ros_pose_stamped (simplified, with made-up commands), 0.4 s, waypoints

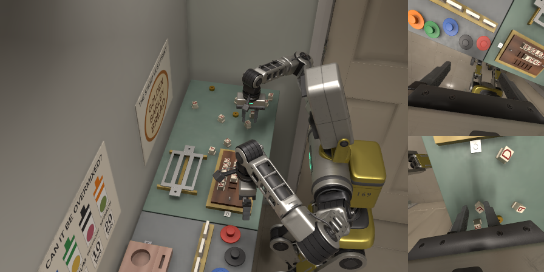R 322 -307 71, 0 0 -100, 100 1 0, 35. L 325 229 242, 0 0 -100, 7 -100 0, 110. Base. Camera 345 1084 1382, 8 -70 -71, -99 -10 -2
right_pose: {position: {x: 0.3223, y: -0.3072, z: 0.0711}, orientation: {x: -0.705, y: -0.709, z: -0.001, w: 0.002}}
right_gripper: {position: 0.0348}
left_pose: {position: {x: 0.3251, y: 0.2290, z: 0.2422}, orientation: {x: -0.999, y: -0.033, z: 0.001, w: 0.000}}
left_gripper: {position: 0.1100}
base: {forward: 0.0000, left: 0.0000, turn_left: 0.000}

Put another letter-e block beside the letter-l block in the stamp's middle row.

right_pose: {position: {x: 0.3074, y: -0.3958, z: 0.0516}, orientation: {x: -0.690, y: -0.723, z: 0.001, w: -0.002}}
left_pose: {position: {x: 0.3251, y: 0.2290, z: 0.2423}, orientation: {x: -0.999, y: -0.033, z: 0.001, w: 0.001}}
base: {forward: 0.0000, left: 0.0000, turn_left: -0.001}
